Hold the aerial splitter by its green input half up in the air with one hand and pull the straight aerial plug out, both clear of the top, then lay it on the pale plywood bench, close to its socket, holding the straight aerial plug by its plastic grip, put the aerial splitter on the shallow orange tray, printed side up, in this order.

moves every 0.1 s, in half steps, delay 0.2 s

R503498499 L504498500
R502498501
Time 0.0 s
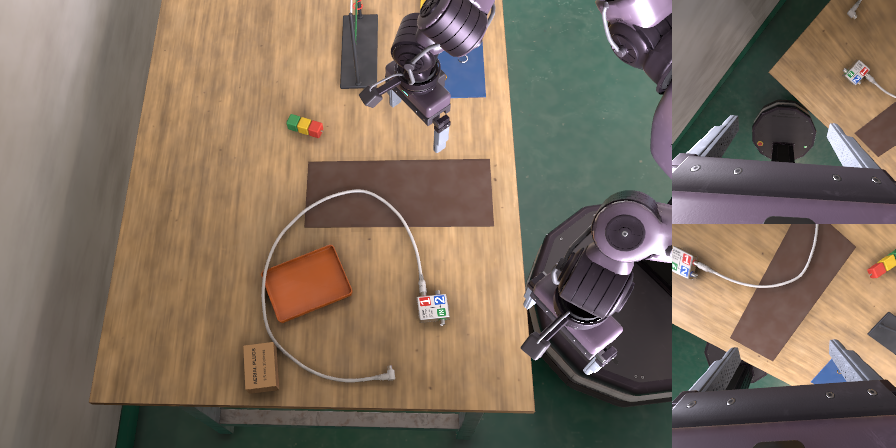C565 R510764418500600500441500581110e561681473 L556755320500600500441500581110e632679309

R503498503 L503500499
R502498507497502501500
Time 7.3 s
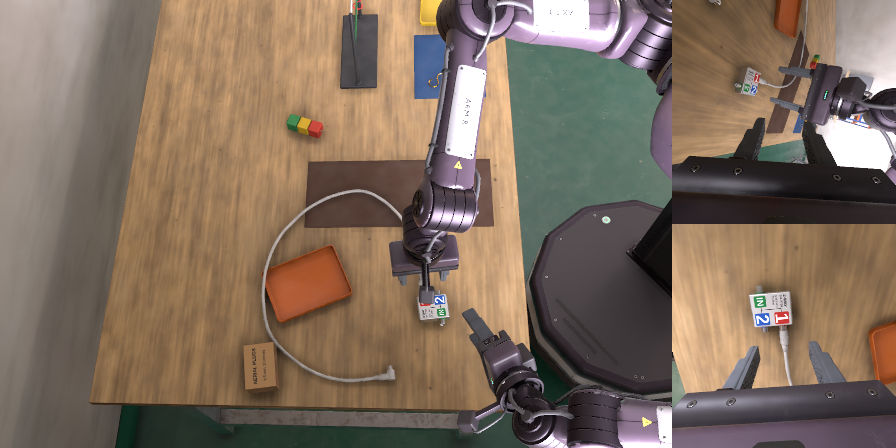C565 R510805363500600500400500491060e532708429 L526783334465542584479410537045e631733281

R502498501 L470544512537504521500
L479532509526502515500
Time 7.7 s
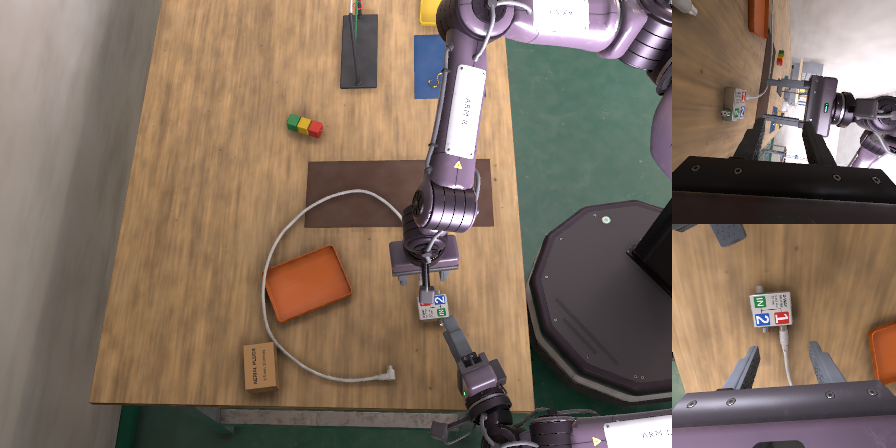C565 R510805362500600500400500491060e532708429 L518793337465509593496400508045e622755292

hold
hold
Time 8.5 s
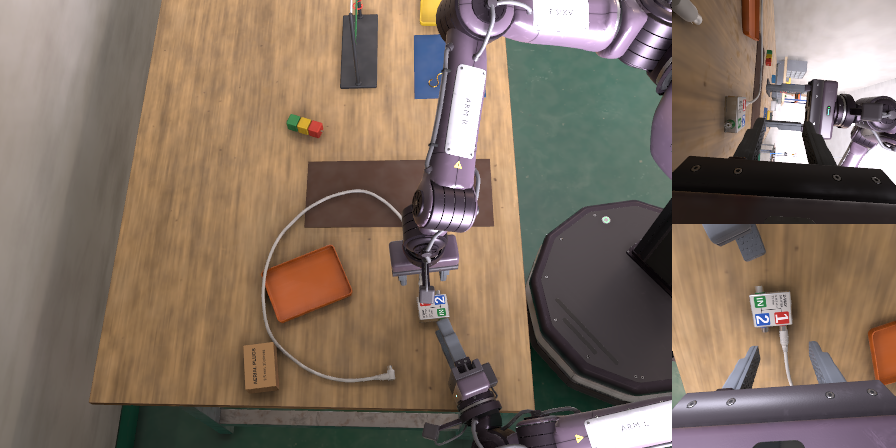C565 R510805362500600500400500491060e532708429 L516796338466500594500400500045e618760298

hold
L504498501
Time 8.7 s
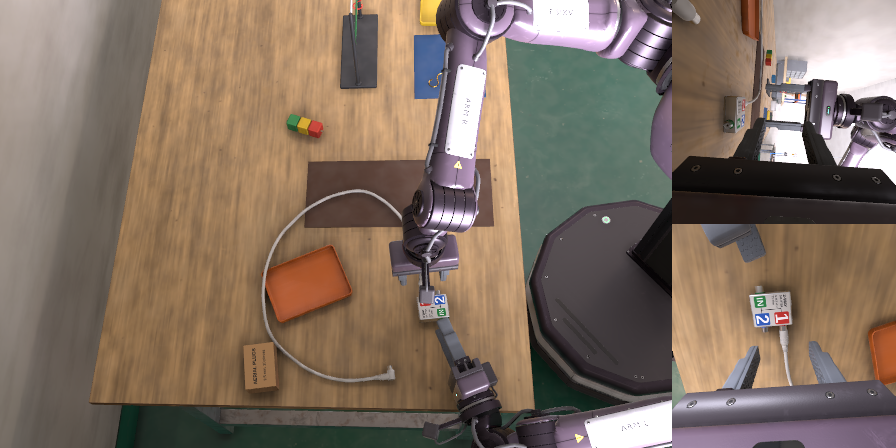C565 R510805362500600500400500491060e532708429 L517796338466500594500400500045e618760298

hold
R502504501499500502470
R503518499 L504498501
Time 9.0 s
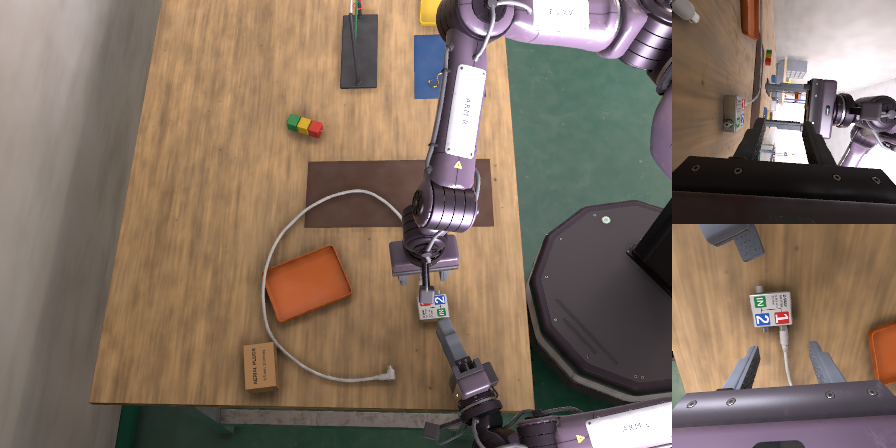C565 R510805362500600500400500491060e532708429 L517796338466500594500400500045e619760297

R503534499
R502548501e491538486
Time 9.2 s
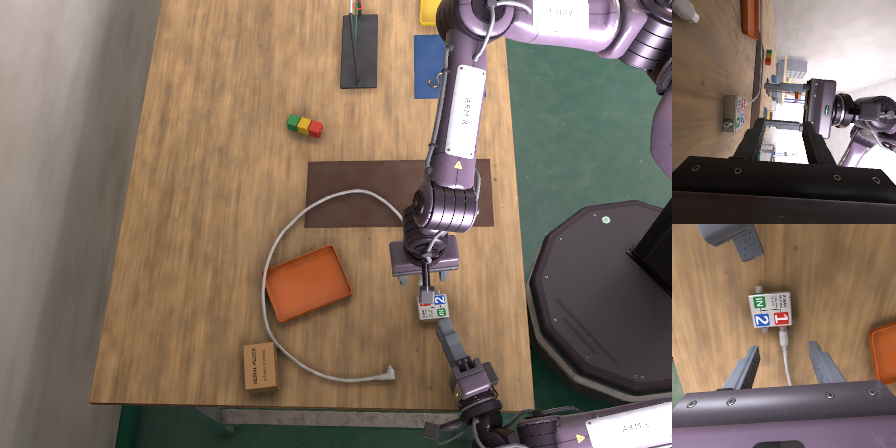C565 R510806362500600500400500491060e532708429 L517796338466500594500400500045e619760297

R502550501e490542487
R502538501
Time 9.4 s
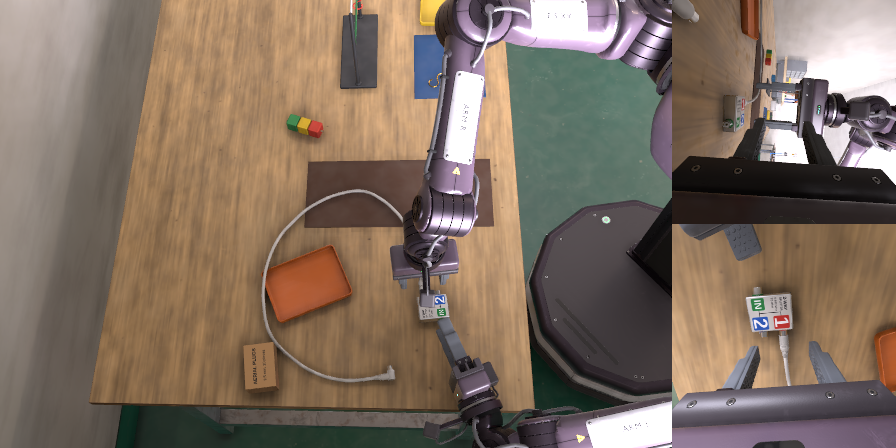C565 R510811362500600500400500491053e532710428 L517796338466500594500400500045e619760297

R502520501
hold
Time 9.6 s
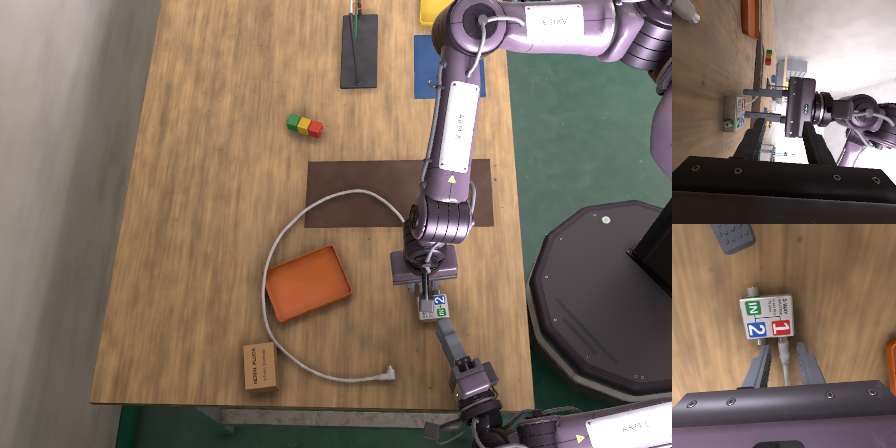C565 R510816362500600500400500491030e530714428 L517796338466500594500400500045e619760297

R502500501
R502498501500500500470
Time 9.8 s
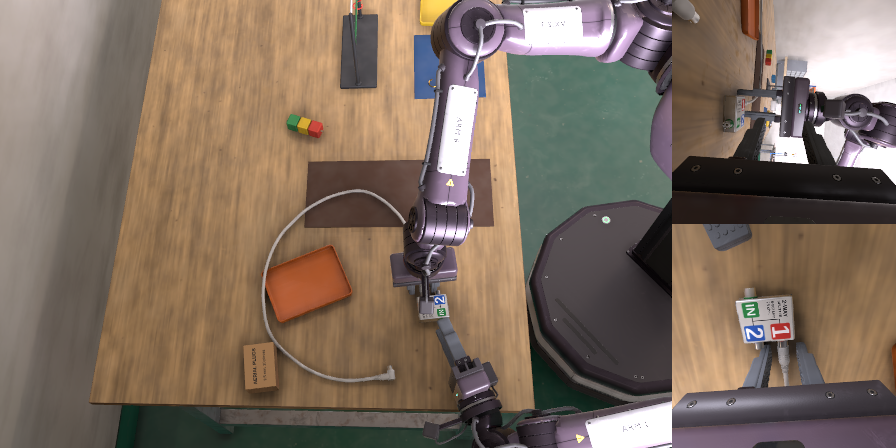C565 R510818362500600500400500491030e530716427 L517796338466500594500400500045e619760297

hold
hold
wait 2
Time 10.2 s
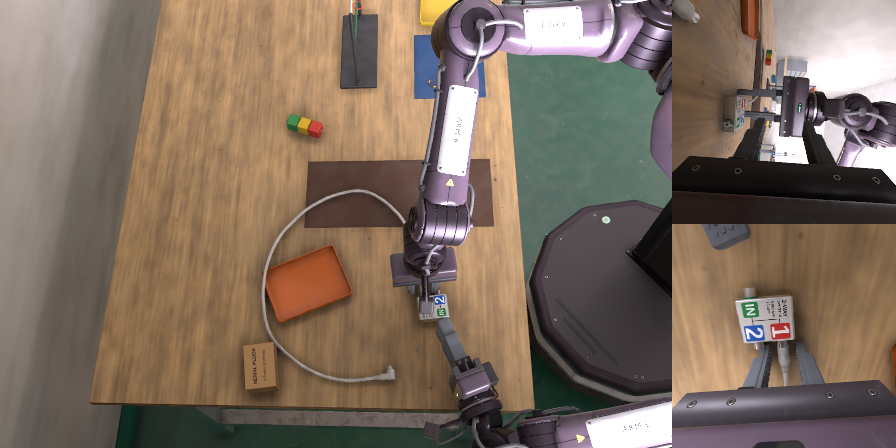C565 R510818362500600500400500491030e530716427 L517796338466500594500400500045e619760297

hold
hold
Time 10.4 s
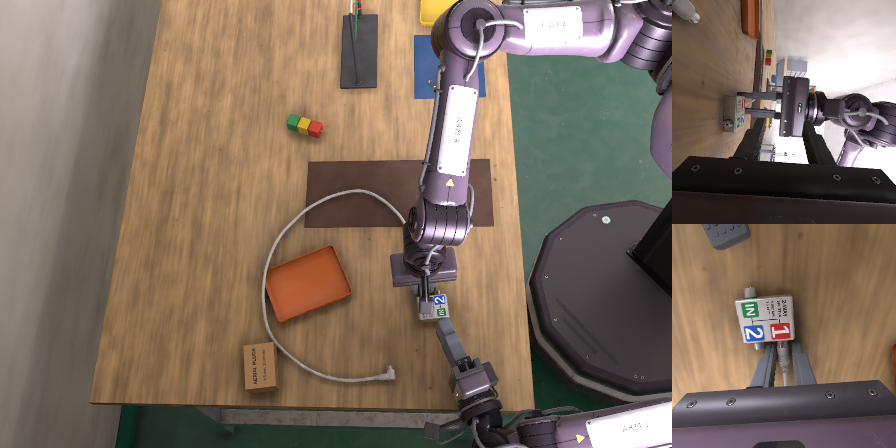C565 R510818362500600500400500491012e530716427 L517796338466500594500400500045e619760297

hold
R502488501
R502474501
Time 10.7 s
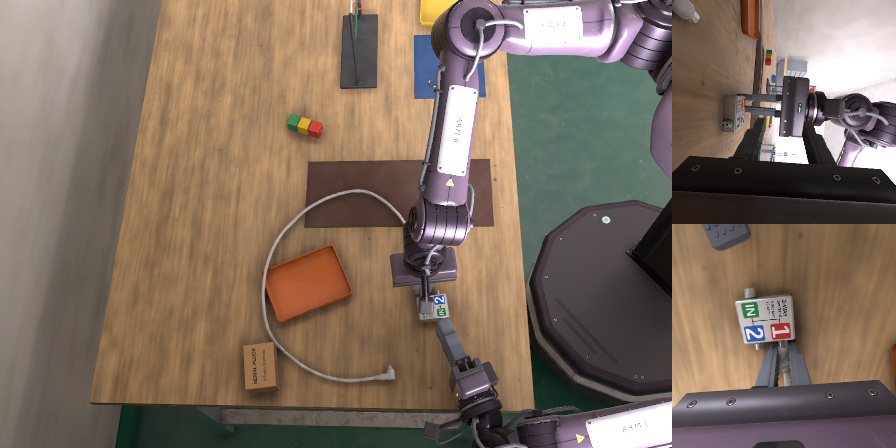C565 R510818362500600500400500491011e530716427 L517796338466500594500400500045e619760297

R503456499
R504442500
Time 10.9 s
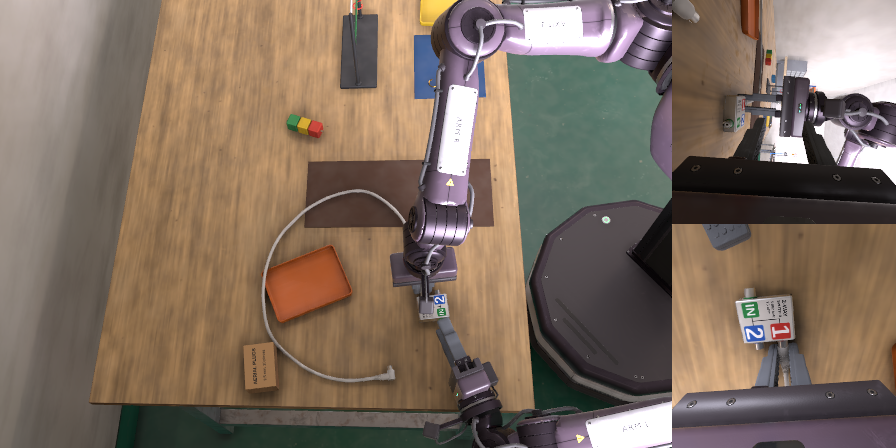C565 R510817362500600500400500491011e530716427 L517796338466500594500400500045e619760297

R504434501502502501500
R504436501
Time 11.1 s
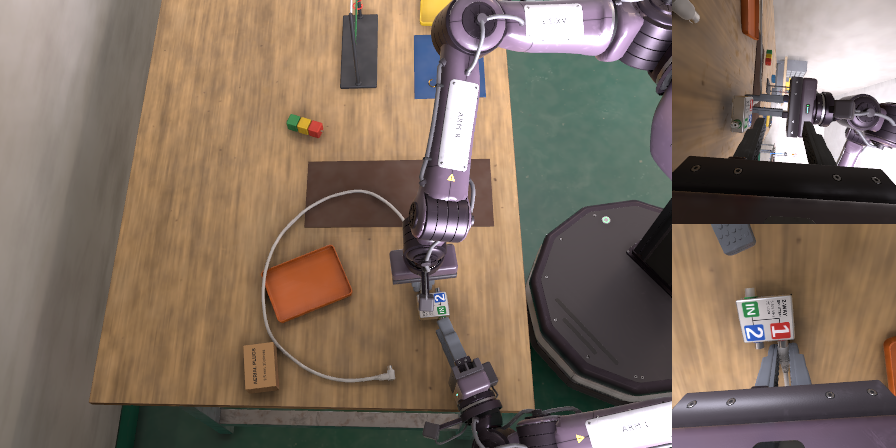C565 R510813362500600500400500491011e530714428 L517796338466500594500400500045e619760297

R503450499
R502468501
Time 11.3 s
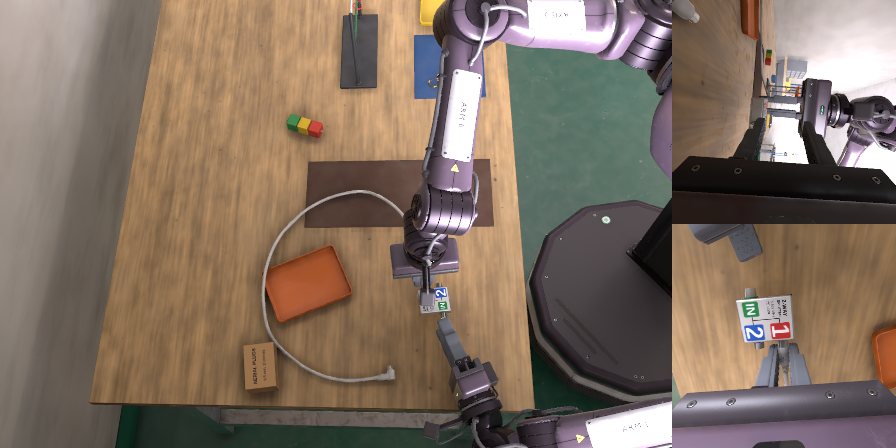C565 R510806362499600500400499492011e531710430 L517796338466500594500400500045e619760297

hold
R502494501
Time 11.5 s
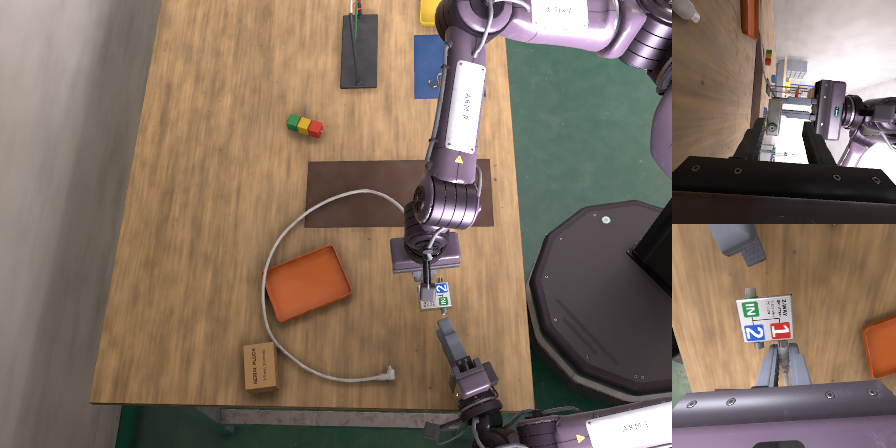C565 R510800362499600500400499492011e532708430 L517796338466500594500400500045e619760297

hold
hold
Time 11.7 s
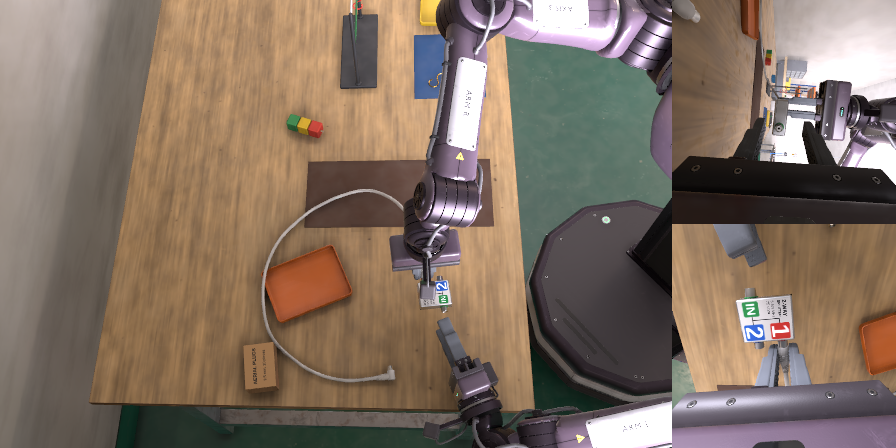C565 R510799362499600500400500492011e532707430 L517796338466500594500400500045e619760298

hold
L499498513500500500490
L493500528500502500500
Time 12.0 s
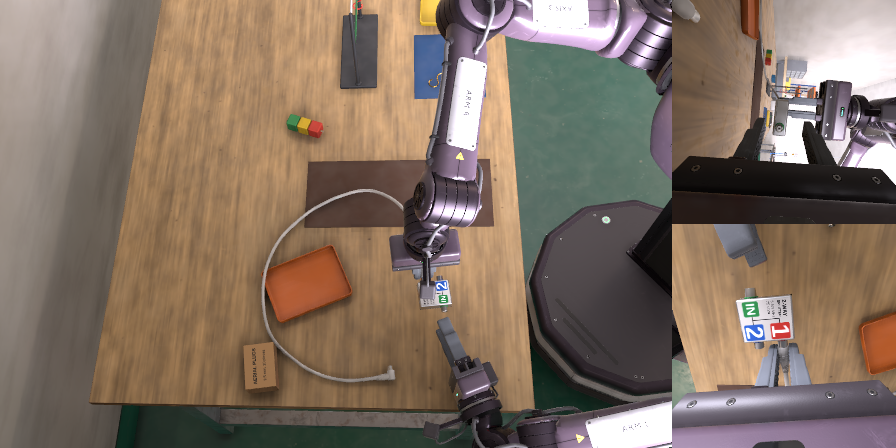C565 R510799362500600500400500492011e532707430 L517796338466500594500400500045e619760298

L485500544
L483500549
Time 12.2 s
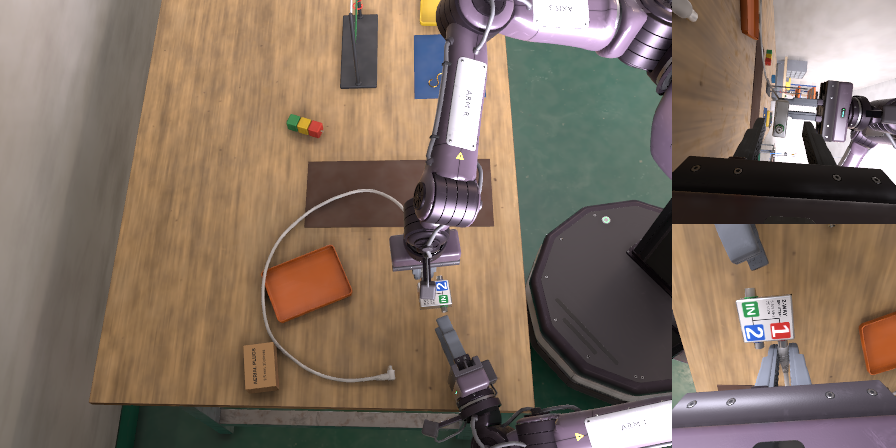C565 R510799362499600500400500492011e532707430 L516796340466500594500400500045e618760298

L487500544
L491500533500502500500
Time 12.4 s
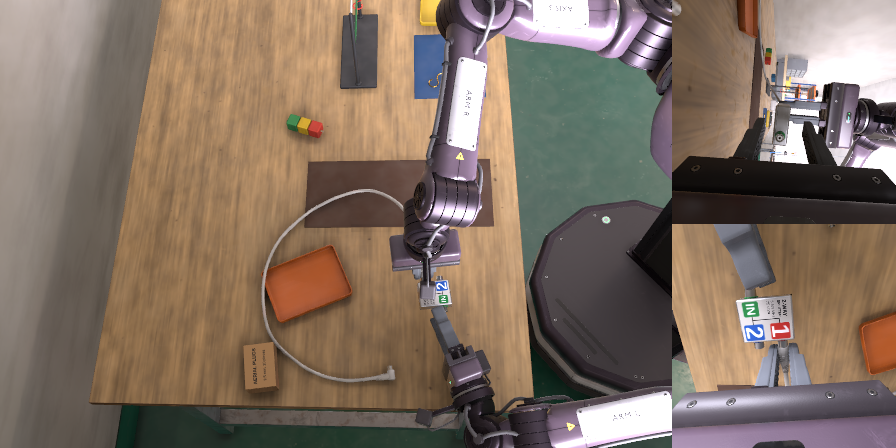C565 R510799362499600500400500492011e532707430 L514796345467500594500400500045e616760300

L496498516
hold
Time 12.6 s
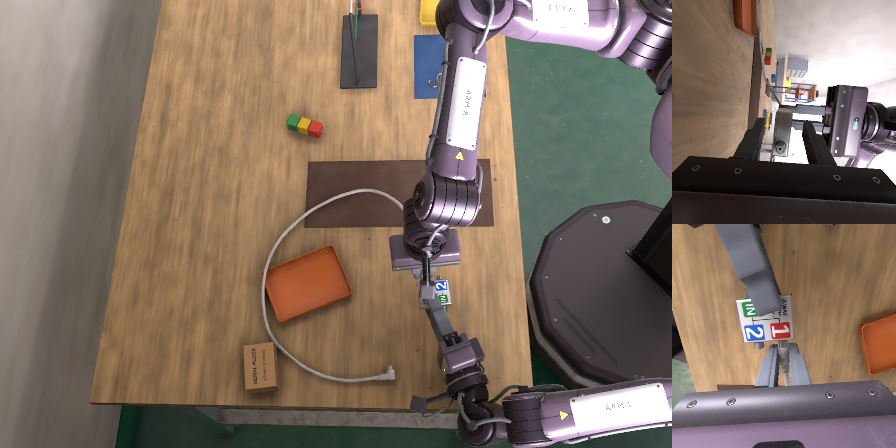C565 R510799362500600500400500492011e532707430 L512797350467500594500400500045e615761303

hold
L506496500499500502464
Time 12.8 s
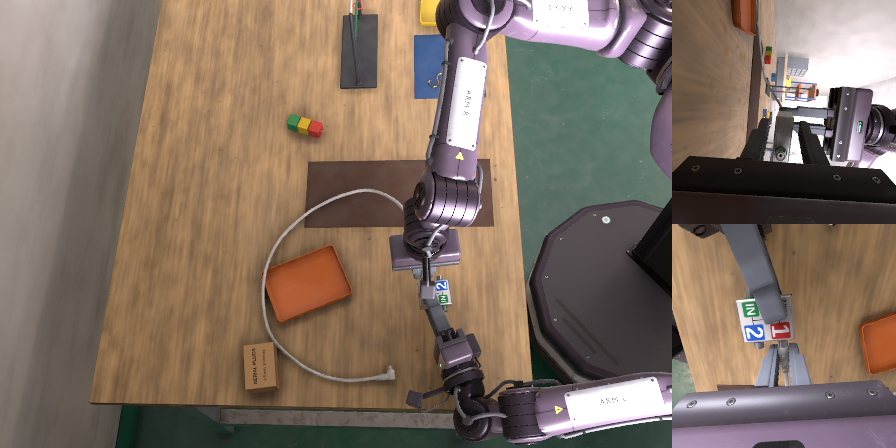C565 R510799362500600500400500492011e532707430 L511797351468500595500400500035e613761305

hold
L504498501
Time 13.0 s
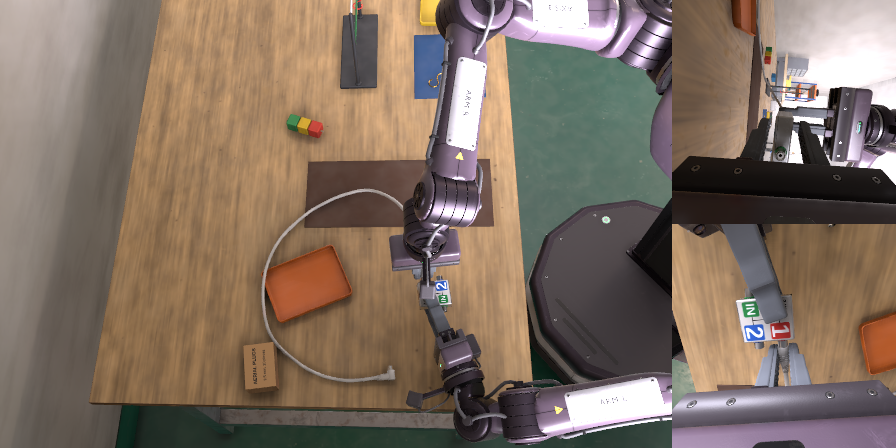C565 R510799362500600500400500492011e532707430 L512797351468500595500400500029e613761305

hold
hold
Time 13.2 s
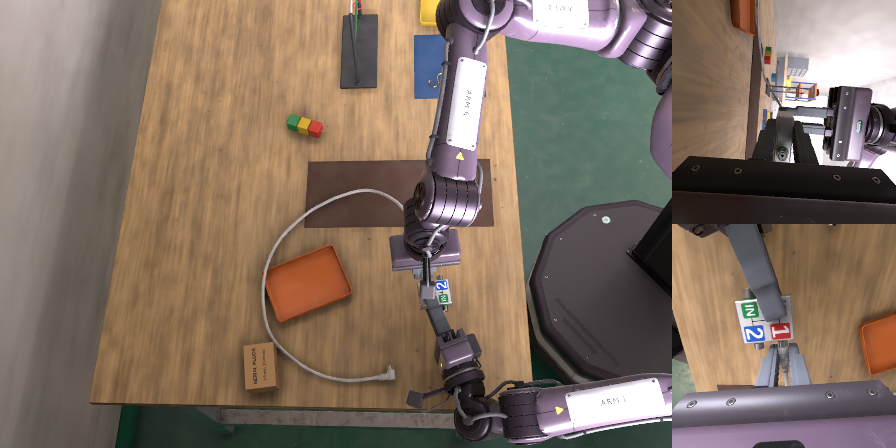C565 R510799362500600500400500492011e532707430 L512796351468500595501400500019e613761304

R503498503
R503498510
R502496518
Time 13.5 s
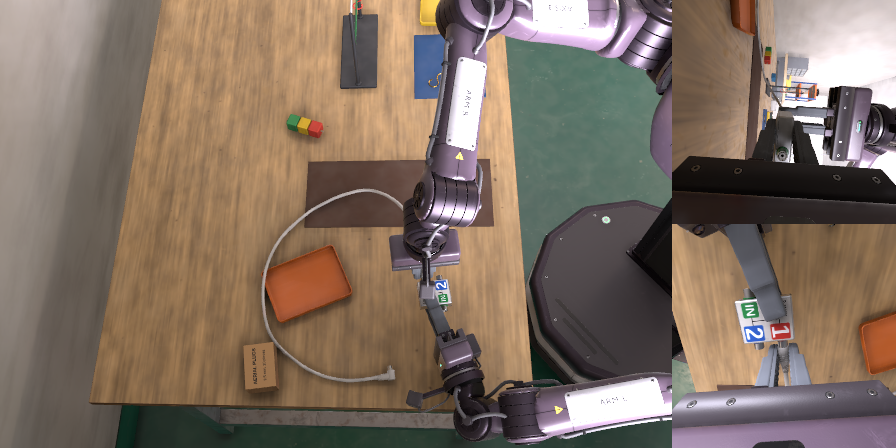C565 R510799362500600500400500492011e532707430 L512797351468500595501400500019e613761305

R499498523e500498511
R500498528e502494512 L504500491498498499500
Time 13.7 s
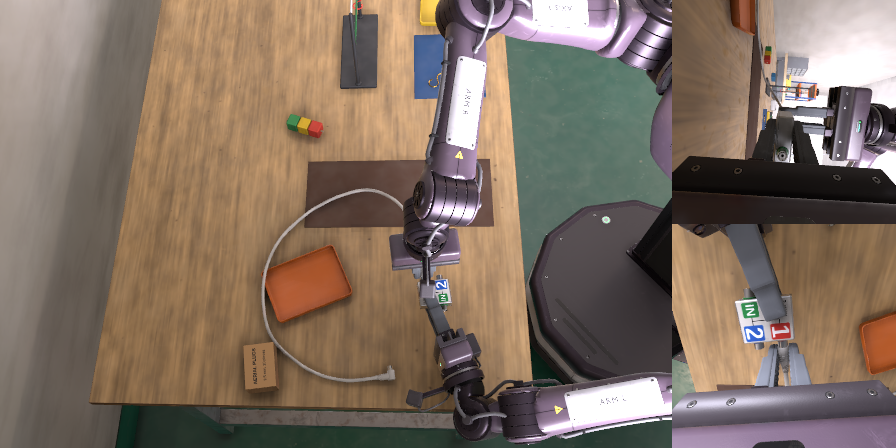C565 R510799363500600500400500492011e532707431 L512797351468500595501400500019e613761305

R499500530 L505500487
R500498528
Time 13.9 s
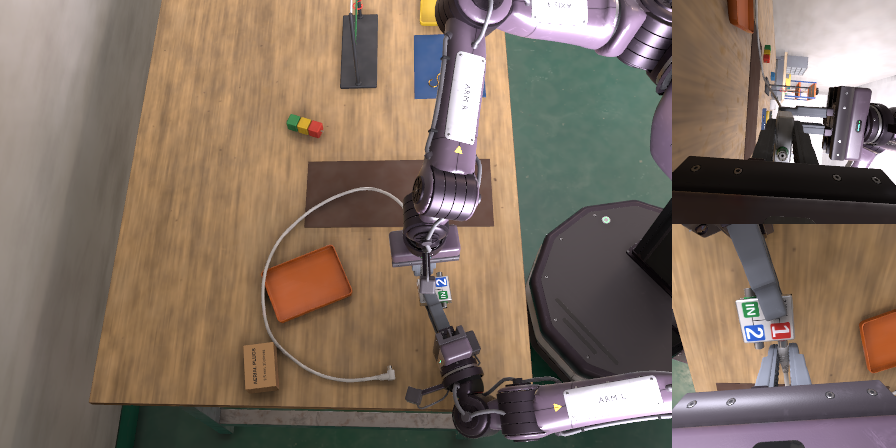C565 R510799364500600499400500492011e532707433 L512796353468499595501400499019e613761305

R500496515
hold
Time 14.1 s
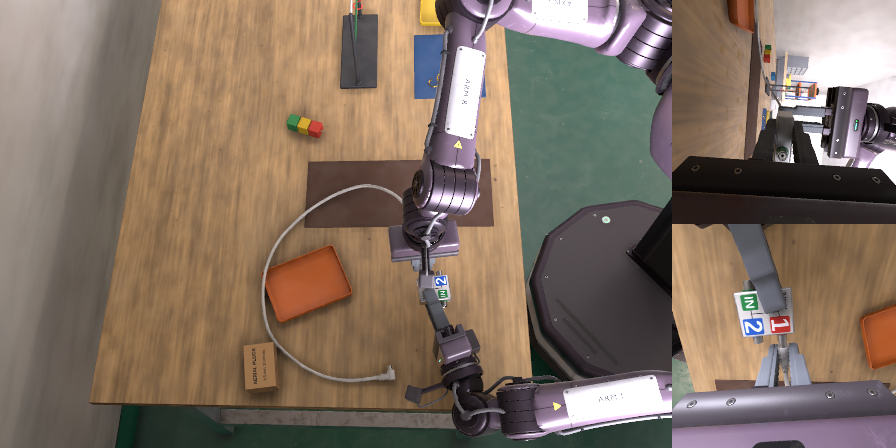C565 R510799367500600500400500492011e532707435 L511797352468500595500400500019e613761305

hold
hold
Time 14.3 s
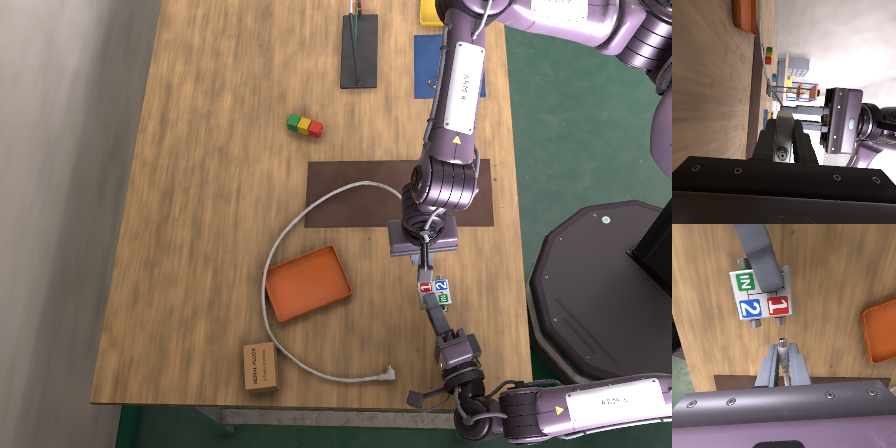C565 R510798369500600500400500492011e532706437 L512797351467500595500400500019e613761304

R492504499
R480512496
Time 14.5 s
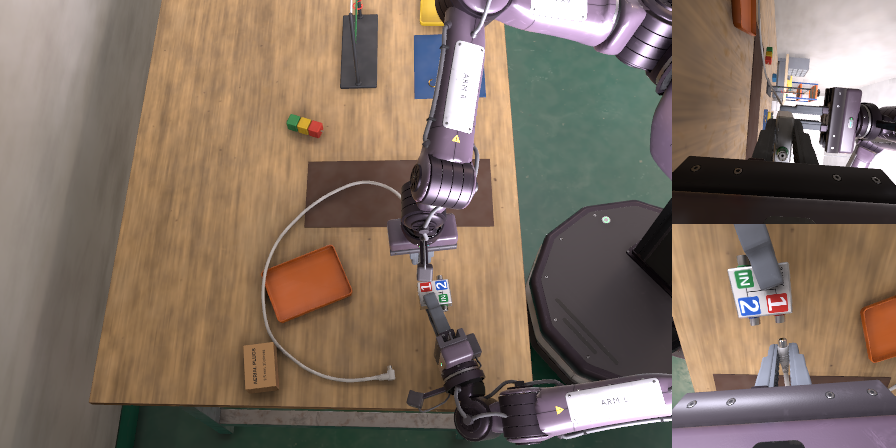C565 R509799369500600500400500492011e532706437 L512797351467500595500400500019e613761304

R458524492
R440536489500498500500
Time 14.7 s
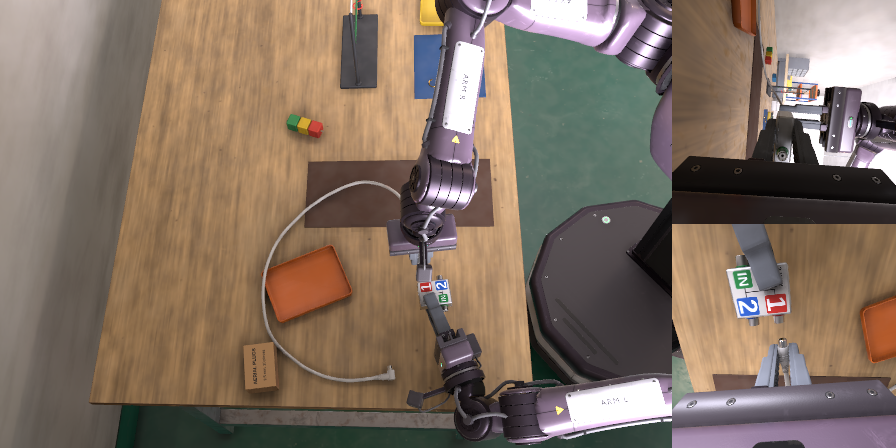C565 R509799369500600500400500492011e532707436 L512797351467500595500400500019e613761304

R437546490
R445550491
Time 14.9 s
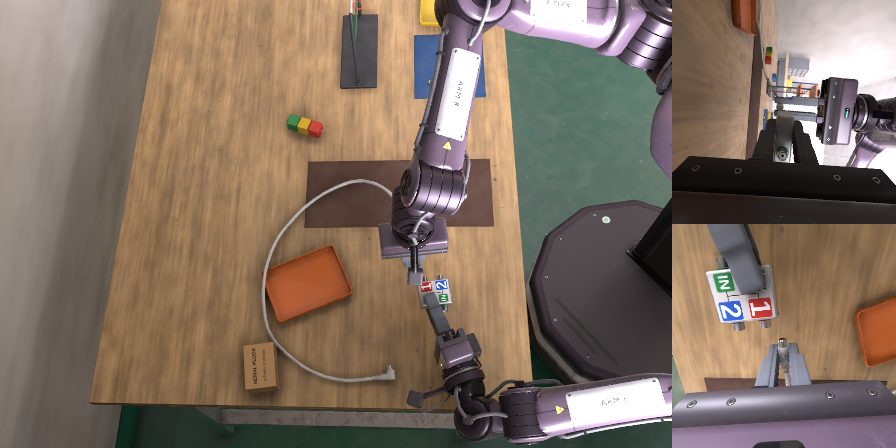C565 R504802368500600500400500492011e532708434 L512797351467500595500400500019e613761304

R470546495 L504496500
R492540499e494538489
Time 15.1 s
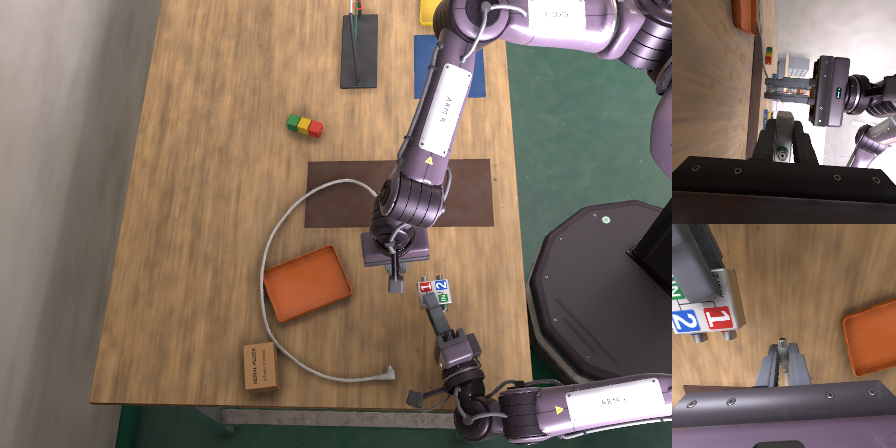C565 R497807367501600501400501491011e531712429 L512797351467500595500400500019e613761304

R502532501e495532491
R504524501
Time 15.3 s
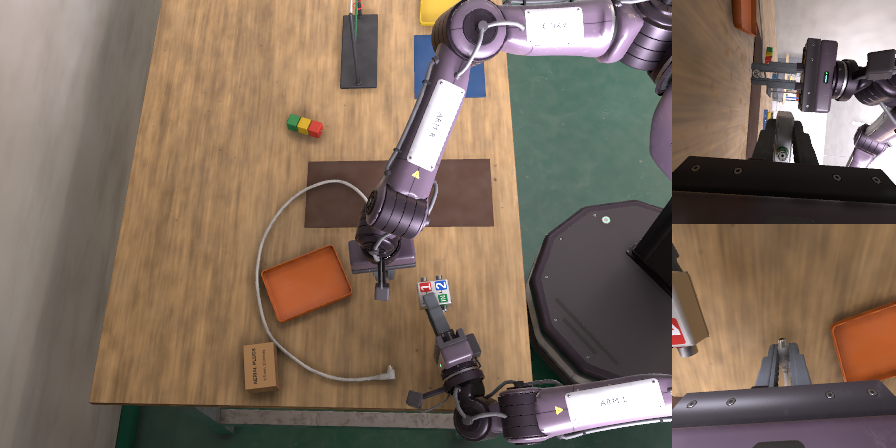C565 R492813367501600501400501491011e530715426 L511797351467500595500400500019e613761304

R503512499
hold
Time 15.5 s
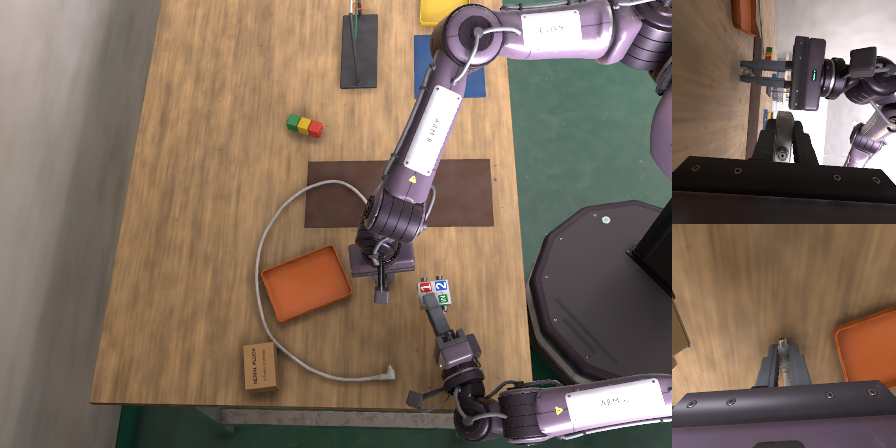C565 R492817367500600500400500491011e530719426 L512797351467500595500400500019e613761304

hold
hold
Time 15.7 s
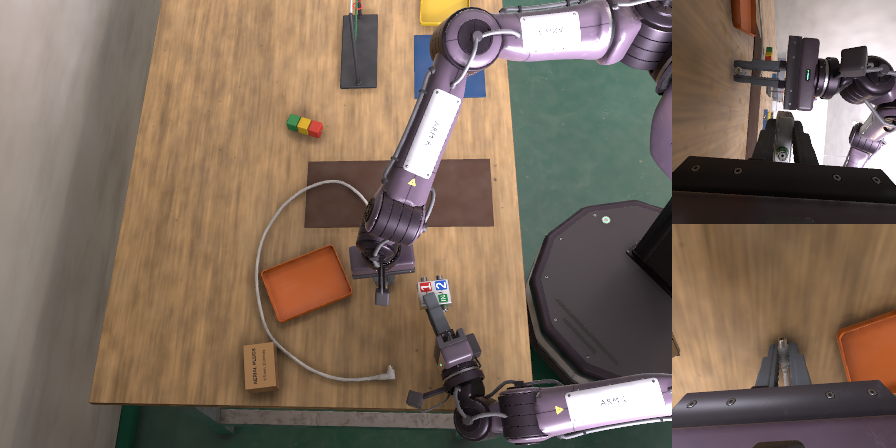C565 R492818367500600500400500491011e530720425 L512796351467500595500400500019e613761304

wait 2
R502500501498500499518
hold
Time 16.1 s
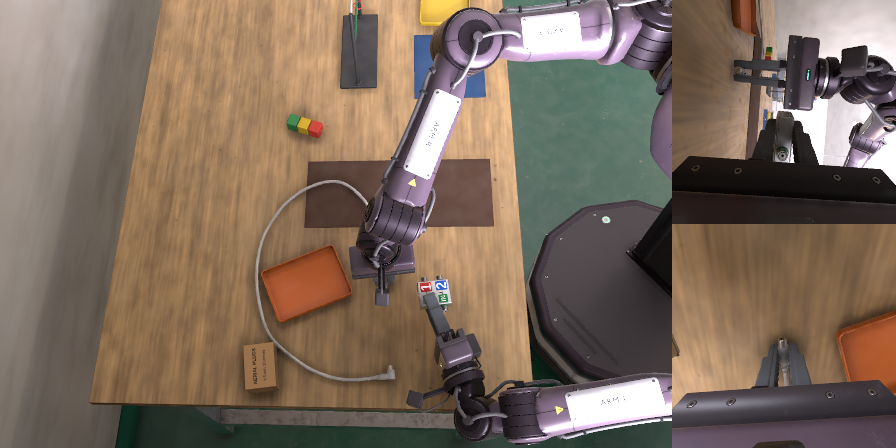C565 R492818367500600500400500491011e530720425 L512797351467500595500400500019e613761304

hold
hold
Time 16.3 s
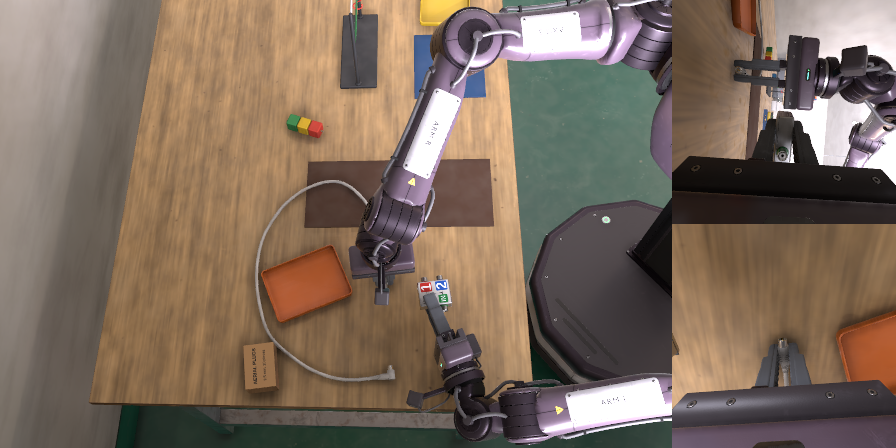C565 R492818367500600500400500491011e529720426 L512797351467500595500400500019e613761304

hold
hold
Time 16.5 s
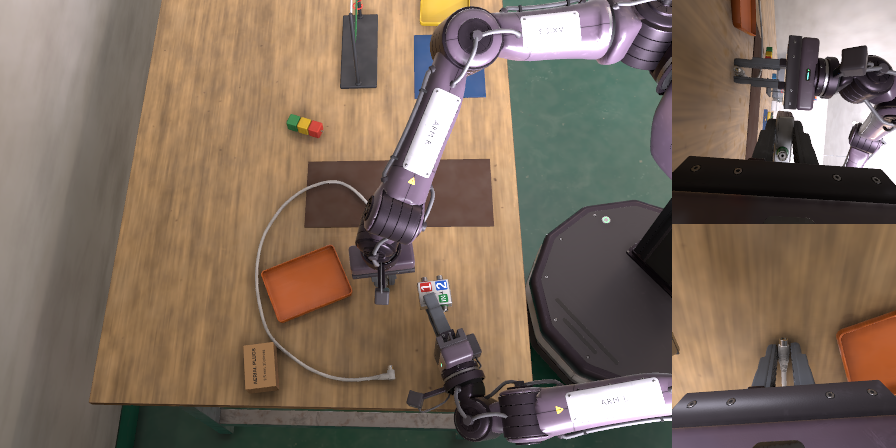C565 R492818367500600499400500491024e529720426 L512797351467500595500400500019e613761304

R502494501
R502480501
R504458500
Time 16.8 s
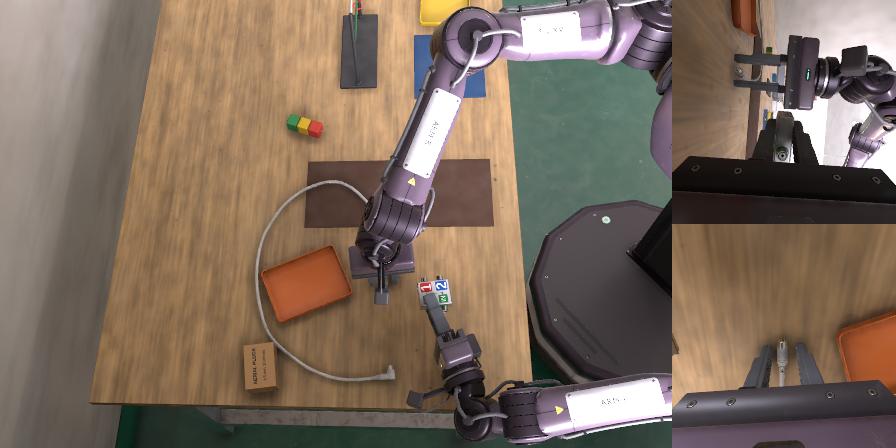C565 R492818367500600500400500491029e529720426 L512797351467500595500400500019e613761304

R510432497
R518414492496500500540
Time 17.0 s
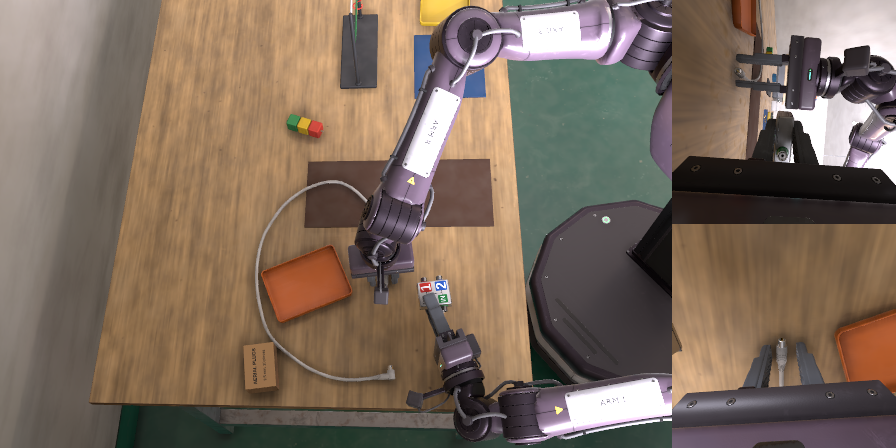C565 R492817367500600500400500491029e530719426 L511797351467500595500400500019e613761304

R527404487491500501540
R533402483490500498540e511458517
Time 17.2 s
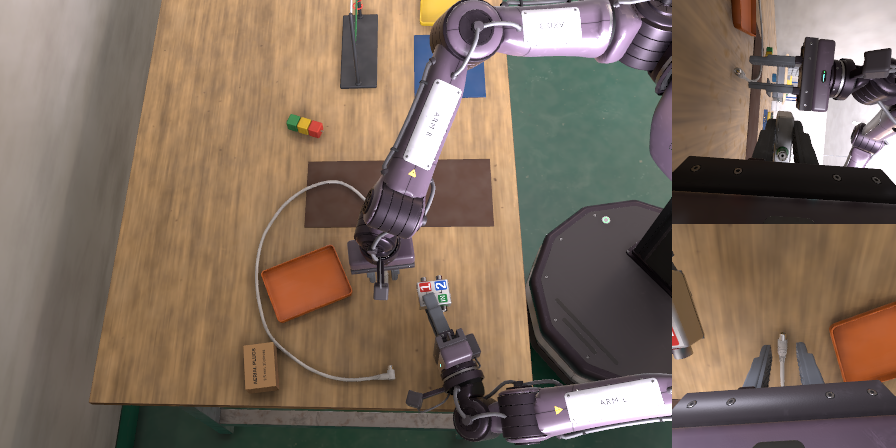C565 R492810366500600499400500491029e530716427 L511797351467500595500400500019e613761304

R536402480490500498540e515454512
R543408474487502499538e518452515
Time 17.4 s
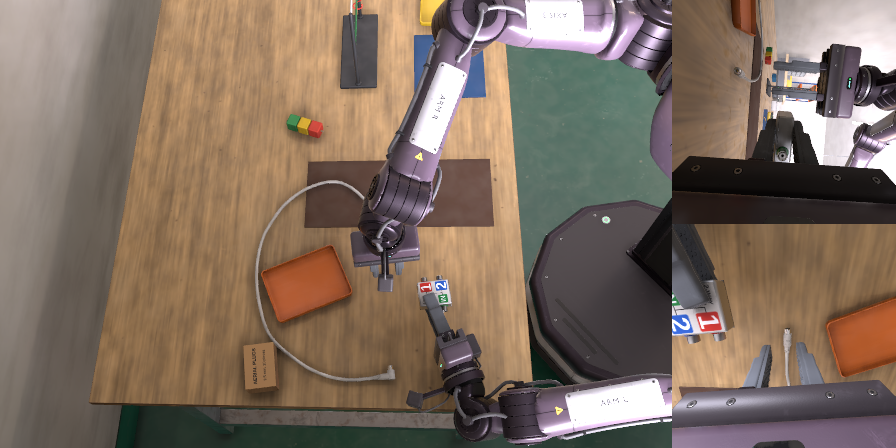C565 R495799365500600496400499491029e531711431 L512797351467500595500400500019e613761304

R551418468484502498500e515462521
R556456466482502497500
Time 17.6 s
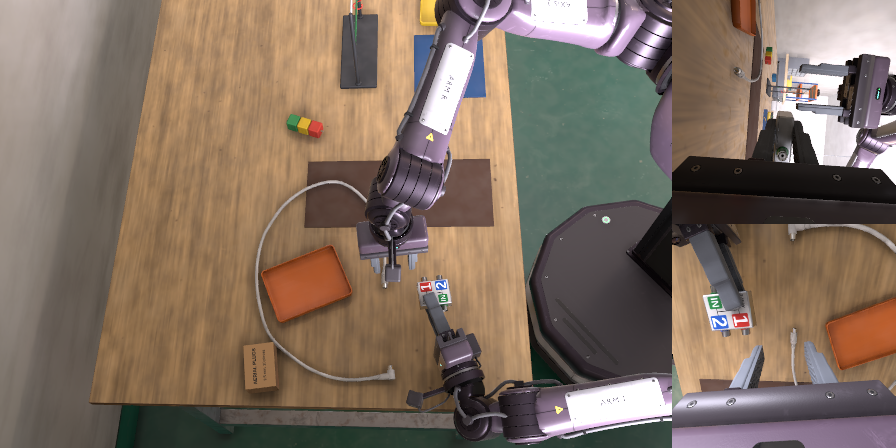C565 R498789363500600492400500491056e532706434 L512797351467500595500400500019e613761304

R556512466481500499500
R548542471484500498500
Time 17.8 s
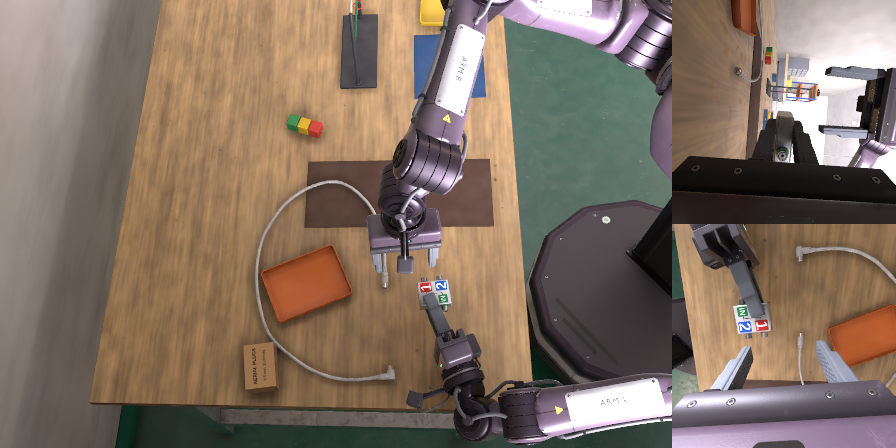C565 R504780359501599486400499492080e534701437 L512797351468500595500400500019e613761304

R533534481488500497500
R520518488494500500500
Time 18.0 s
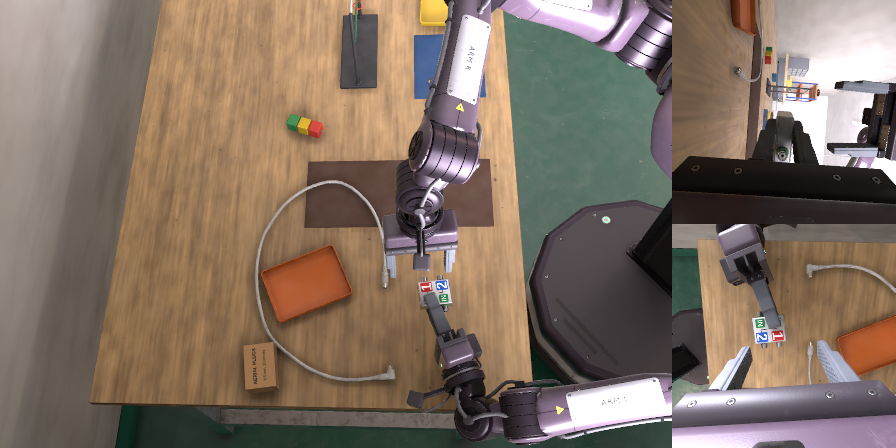C565 R510780355501598479400499493080e534703441 L512796351467500595500400500019e613761304

hold
hold
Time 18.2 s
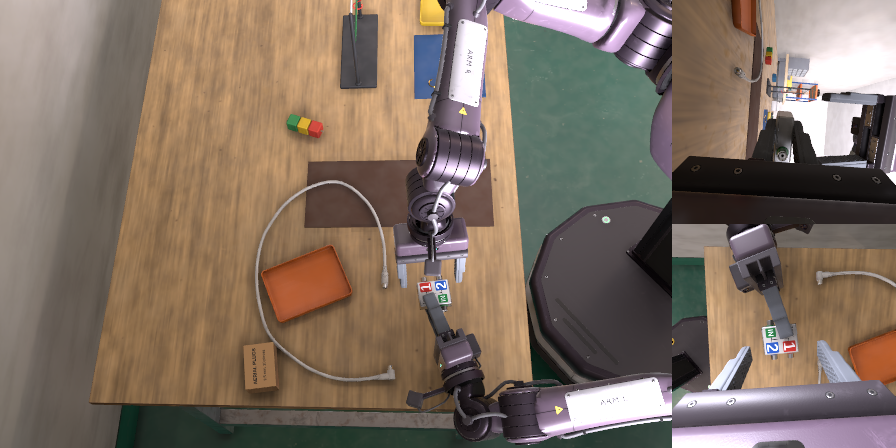C565 R513784353502597474400500493080e533706442 L511797351467500595500400500019e613761304

hold
hold
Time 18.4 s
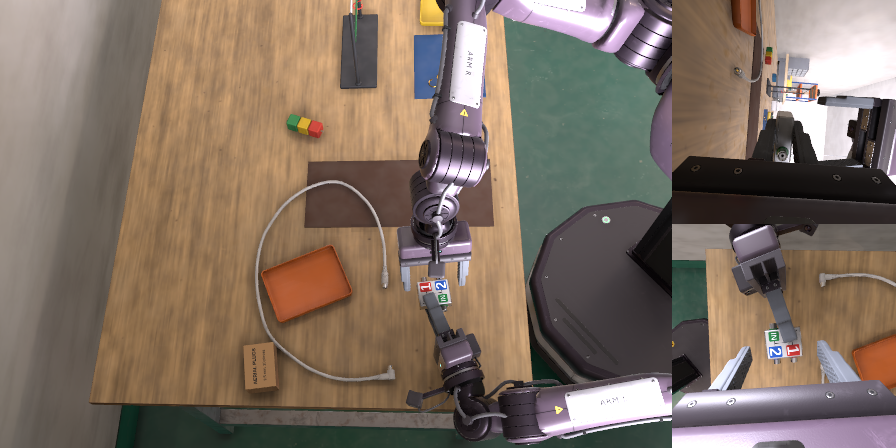C565 R514785352501596473400499493080e532707443 L512797351467500595500400500019e613761304

R503508497500500500488
R505518493
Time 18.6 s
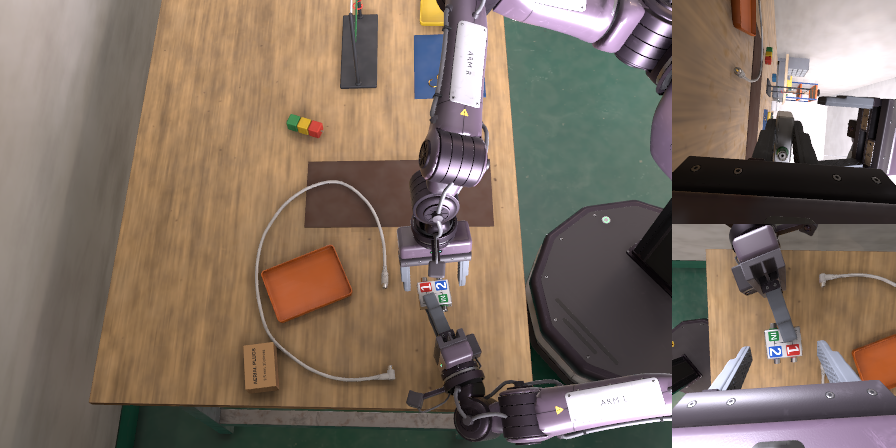C565 R514785352501596473400500493080e532707443 L512797351467500595500400500019e613761304

R504530489500498500500
R506540485500496500500
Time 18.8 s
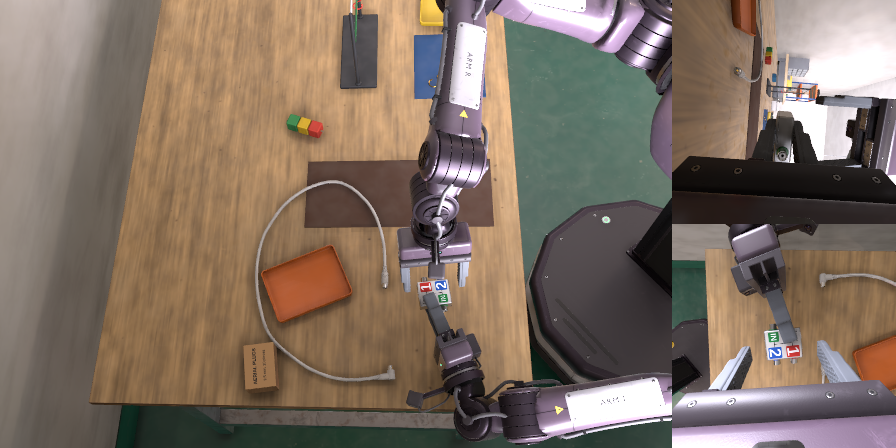C565 R514787352502596473400500493080e532707442 L512797351467500595500400500019e613761304

R505540487
R504532491500498500500
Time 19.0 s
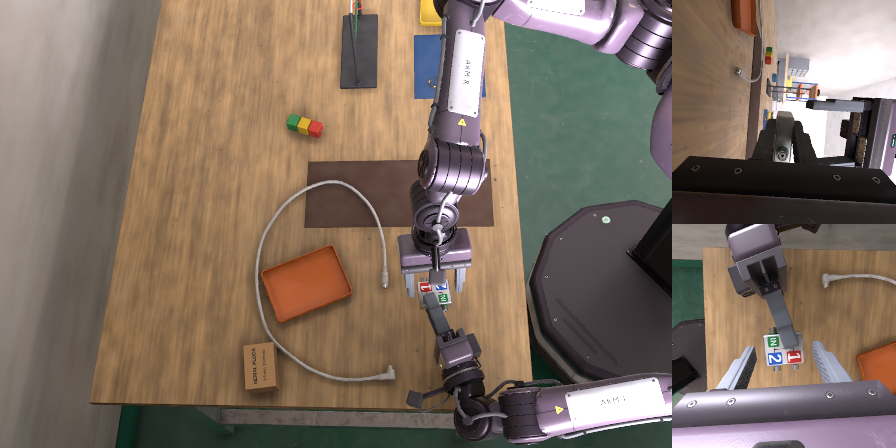C565 R514791350502596473400500492068e532708441 L512797351467500595500400500019e613761304

R505522493
R504514495
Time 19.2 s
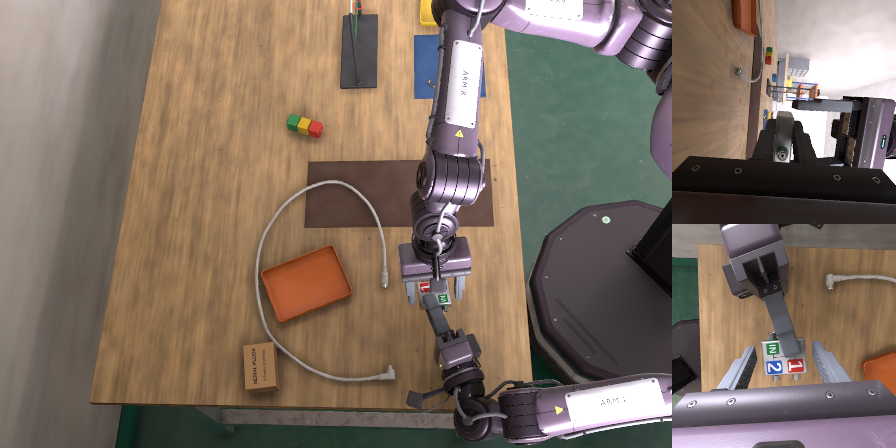C565 R514795349502596474400500491068e531711439 L511797351467500595500400500019e613761304

hold
hold
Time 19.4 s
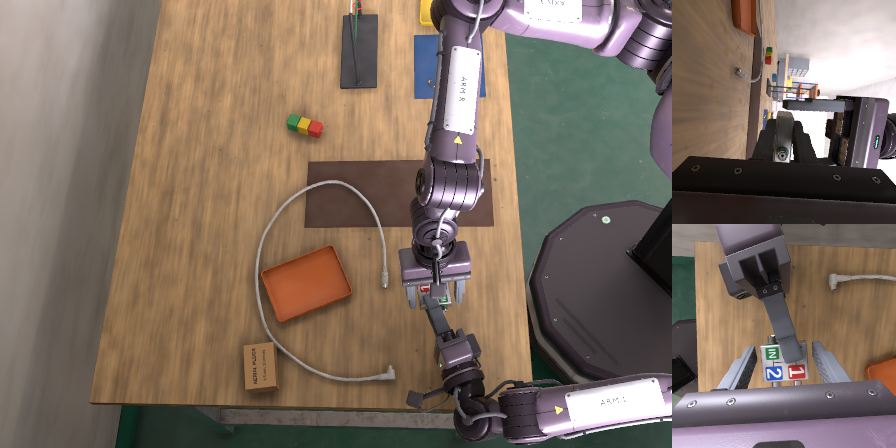C565 R515797348503596474400500490068e530712438 L511797351467500595500400500019e613761304

R502498501502500501460
R502498501502500501460
